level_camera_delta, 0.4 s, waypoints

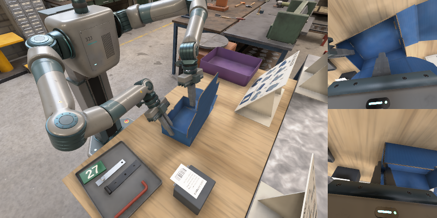R 38 647 498, 50 81 -31, 53 0 85, 9. L 144 567 618, 15 96 -23, 74 4 67, 0. Base. Camera 694, 0 70 71, 100 1 0

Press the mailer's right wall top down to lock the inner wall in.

R500505499501499500499 L454502401498521505501 B500500500
